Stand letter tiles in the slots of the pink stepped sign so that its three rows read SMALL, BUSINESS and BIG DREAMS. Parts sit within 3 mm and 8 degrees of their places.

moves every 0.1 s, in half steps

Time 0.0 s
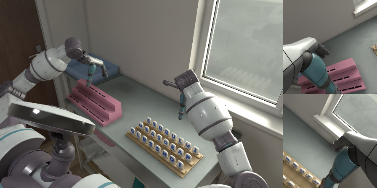C532 R561664474500600499556500583119t521486652i530630654m506630655e587660357 L436652532500600500444500417119t522514652i530370654m506370654e325658498

hold
B500500506
B500500521
B500500540
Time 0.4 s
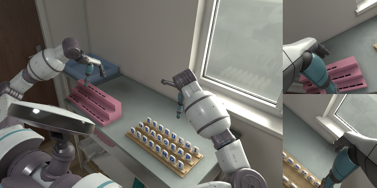C532 R557664479500600500553500585119t521486652i530630654m506630655e587660361 L430652533499600501447500415119t522514652i530370654m506370654e322658496

B500500552
B500500553
B500500543
B500500524
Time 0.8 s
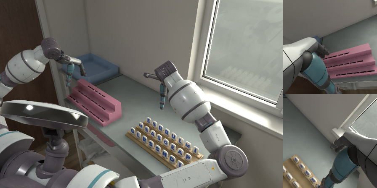C532 R535664498500600499541501591119t521486652i530630654m506630655e582660386 L402652534500600500459500409119t522514652i530370654m506370654e301658482

hold
hold
hold
hold
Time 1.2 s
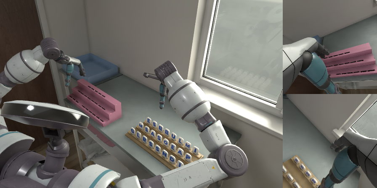C532 R536664498500600499541501591119t521486652i530630654m506630655e582660387 L403652533500600500459500409119t522514652i530370654m506370654e299658481

hold
hold
Li498500500m500512500
Li495500500m500542491
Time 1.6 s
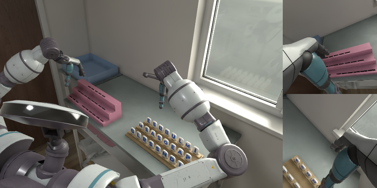C532 R536664498500600499541500591119t521486652i530630654m506630655e582660387 L403652534500600500459500409119t522514652i529370654m506377654e299658481

Li493500499m501567464
R500500500 Li494500499m502559446
Lm501532454
Lm501508473
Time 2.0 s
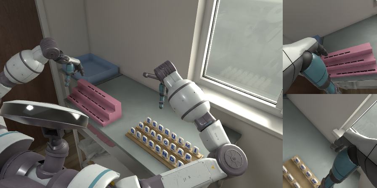C532 R536664498500600499541500591119t521486652i530630654m506630655e582660387 L403652534500600500459500409086t522514652i522371653m508445600e299658481

Lm501502489
hold
hold
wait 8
R508492477500502500500 L520502494t500499500i500505501
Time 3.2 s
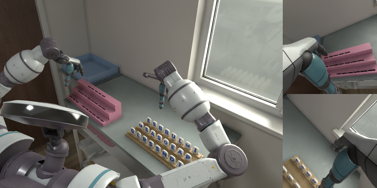C532 R536664498500600499541500591119t521486652i530630654m506630655e582660387 L403652534500600500459500409085t522514652i522371653m508446593e299658481

R518484453500506500500 L546506490t500496501i500511502
R531476424500510500500 L583514480502502501500t500493502i500514502
R540472404500512500500 L610518472503504499500t500491501i500513501
R542466394500512500500 L626526466503504499500t500489500i500511500e582500553
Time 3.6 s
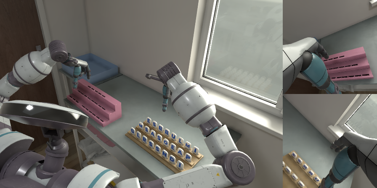C532 R541659484500600500546500589119t521486652i530630654m506630655e585659376 L417654530500600501458501409071t522507654i522385655m508446593e309659488

R540466393499512502500e521484407 L628530466503504499500t500489500i500511500e591500553
R538466392499512502500e517482405 L628534466503506499500t499490500i499511500e597500549
R540466393498512499500e513484405 L627536468503506499500t500490500i500511500e600504546
R540468393498512499500e510490408 L627542468503506497500t500489500i500511500e602510540
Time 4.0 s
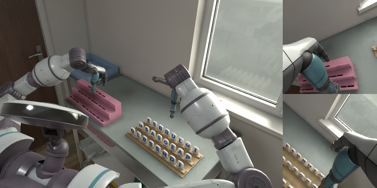C532 R549652462500600500554499584119t521486652i530630654m506630655e589657357 L444661523500600503455503411051t521494654i521399655m508446593e328659498

R540466393497512501500e506490407 L627544468503506497500t500490500i500511500e604516537
R539466395499512502500 L625548467503506497500t500490500i501511500e602518531
R540466393499514502500 L623550469503506497500t500490500i501511500e603514525
R540466393497514501500 L621554468503506497500t500490500i501511500e600516520
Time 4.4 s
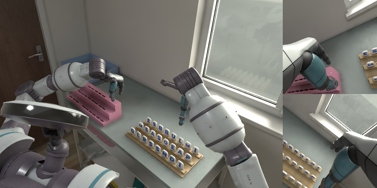C532 R557646441500600501561500579119t521486652i530630654m506630655e590655337 L470670517502600505452505413032t521481653i522413655m508446593e350662505

R540466393498512499500 L620556470503506497500t500490500i500505500
R539468395498512499500 L618560469503506497500t500489500i501505500
R541466396500512500500 L618562471503504497500t500489500i500504500e600528506
R541466396499512502500 L618566471503504497500t500496500i500501500e600526502
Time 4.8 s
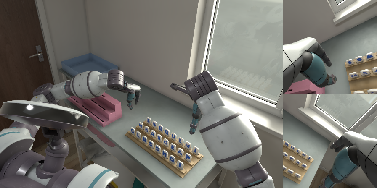C532 R565639419500600501568499573119t521486652i530630654m506630655e587655318 L494682510503600506448507415015t521469654i523420655m508446593e371667507

R540466393497512501500 L615566472503504497500t500493498i501509498m500500498e597528497
R540468393498514499500 L615568472503504497500t500499500i500501500m500499500e597532492
R537468400500512500500 L605566474503504497500t500496500e588530488
R526480431499508502500 L572548481t500501500i500499500m500500501
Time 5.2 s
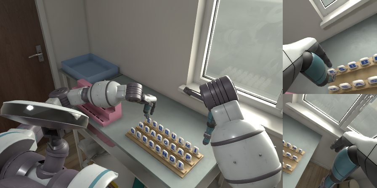C532 R573632397500600501574500567119t521486652i530630654m506630655e582656301 L517696504504600508446509416010t521464653i524423655m508445593e392673505

R513490464 L534522493t501488497i502512497m500500498
R504496486498502499500 L511508500t500499500i500499500m500501500
R502494490 L506508501t500496500i500502500m500500499
R505494489498502499500e495496491 L509506500t499504502i499492502m500500501
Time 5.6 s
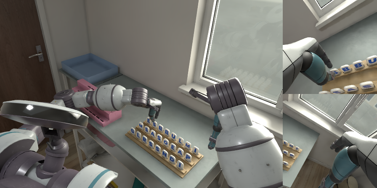C532 R574631392500600500575500566119t521486652i530630654m506630655e580656297 L522699503505600509446510417002t522459652i524427654m508446592e396674504

R506496485500502500500e494496489 L510506498i499496501
R506496485500502500500e492498488 L510506498
R504496486e493498486 L510510498e504504502
R506494487500502500500e493496486 L512506499e509504500
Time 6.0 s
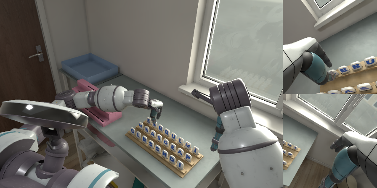C532 R576630389500600500576500565119t521486652i530630654m506630655e579656294 L525701503505599509446510417008t521462654i523423655m508446593e398675504

R504496486e492496483 L510506498500502500500
R505494483500502500500e493496486 L511506496
R505496485e493498486 L511506496
R506494485500502500500e494498489 L511508496
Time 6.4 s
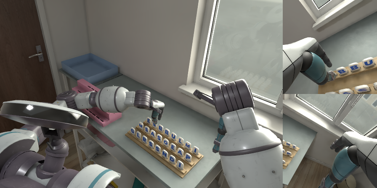C532 R577629386500600500577500564119t521486652i530630654m506630655e578655291 L527702502505599509445510417008t521462654i523422655m508445593e399675504

R506496487e494498489 L510508498
R508494482500504500500e491498481 L512510499
R518486453500506500500e468484443 L517512496
R528478427500508500500e439462404 L519514495
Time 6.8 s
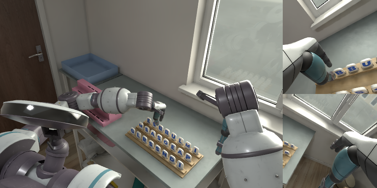C532 R579627381500600500579500562119t521486652i530630654m506630655e575654286 L529705502505600508445510417008t521462654i523422655m508445593e402676503

R526476426500508500500e431456398 L516508494
R517482446501506498500e441462424
R509492475e466480459
hold
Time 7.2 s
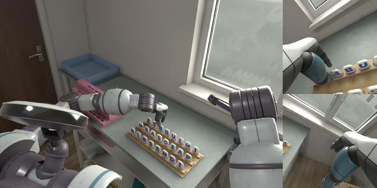C532 R582623369500600500581500559119t521486652i530630654m506630655e563646270 L531705501505599509445510417008t521462654i523422655m508445593e404677502

hold
hold
hold
hold
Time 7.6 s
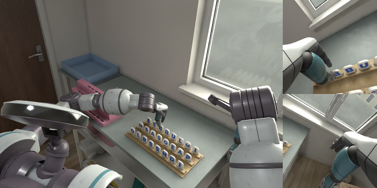C532 R583624370500600500581500559119t521486652i530630654m506630655e563646270 L531706501505599509445510417008t521462654i523422655m508445593e404677502

R498498499
L501500498
R501500498
hold
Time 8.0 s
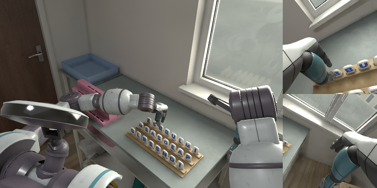C532 R583623370500600500581500559119t521486652i530630654m506630655e563646270 L531706501505599509445510417008t521462654i523422655m508445593e404677502

hold
hold
L502520505
L505538509t500496500i500502500
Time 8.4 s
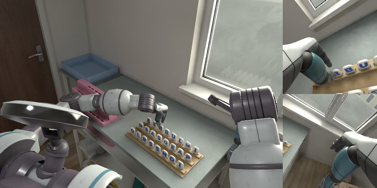C532 R583623369500600500581500559119t521486652i530630654m506630655e563646270 L532708501505599509445510417008t521462654i523422655m508445593e404678502

L503548508t500493500i500505500
L501542503t500493499i501505500
L500528500t500494500i501505500e496510498
L501510498501500498500t500495500i501505500
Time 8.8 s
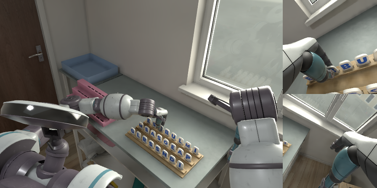C532 R583624370500600500581500559119t521486652i530630654m506630655e563646270 L532715502505599509445510417000t521454653i524428655m508446593e403682502

Lt500496500i500505500
Li500506500
Lt501494498i501506498m500500499
L499498502t501487495i502512495m500500496
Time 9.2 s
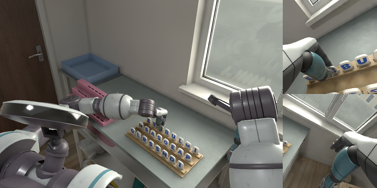C532 R583624369500600500581500559119t521486652i530630654m506630655e563646269 L532715502506599509445511417000t521453654i524431656m508445592e403682502

L500484500t502481493i503517493
L500462500m500500496
L500434500i503517493m500500496
L495414502m500500496e507448505
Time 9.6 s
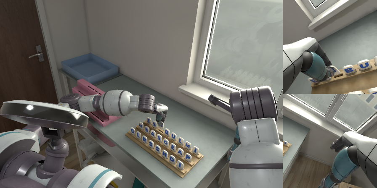C532 R583624369500600500581500559119t521486652i530630654m506630655e563646269 L532705502506599509445511417000t521451653i525431655m508445587e403679502

L480408511m500500496e490446509
L457416523e467454512
L426438540m500500496e432472516
L398454554e401484518
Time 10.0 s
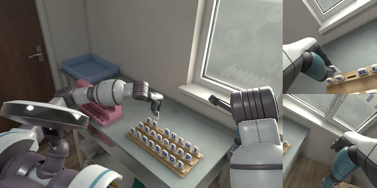C532 R583624369500600500581500559119t521486652i530630654m506630655e563646269 L521690508506599509445511417000t521451653i525431655m509445582e397670505

L383464563t503483494m500500496e384490515
L380464565e385490509
L381466564e383492503
L382468564e385492498
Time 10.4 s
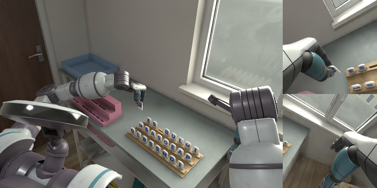C532 R583624369500600500581500559119t521486652i530630654m506630655e563646269 L497683521506599509445511417000t521451653i525431655m509445579e373668507

R500500500 L382468564m500499499e386490492
L382468564e390492487
L381472564e392496481
L381480564e390500476
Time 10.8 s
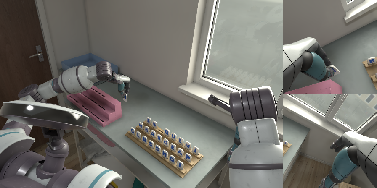C532 R583624369500600500581500559119t521486652i530630654m506630655e563646269 L473677534506599509445511417000t521451653i525431655m509444578e350667505

L380486565e393500471
L377494566e397504466
L377498566e399506462
L377502566e408504460
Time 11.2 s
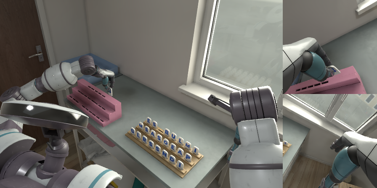C532 R583624369500600500581500559119t521486652i530630654m506630655e563646269 L448676547506599509445511417000t521451653i525431655m509444578e328667498

L380502565e415504459
L380502565e417502455
L380514565e423506456
L380520565e430506456
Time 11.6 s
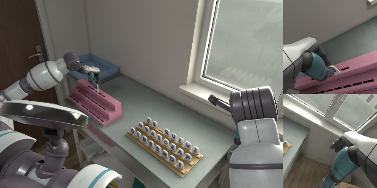C532 R583624369500600500581500559119t521486652i530630654m506630655e563646269 L423677561506599509445510417000t521451653i525431655m509444578e311668489

L382530564e436506457
L382534564
L383536563
L383538563502498501500
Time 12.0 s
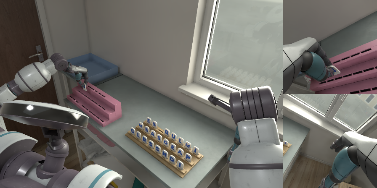C532 R583624369500600500581500559119t521486652i530630654m506630655e563646269 L399684574506599508445510417000t521451653i525431655m509444578e299670481

L383538563e459500465
L385538563
L394534558
L409532550
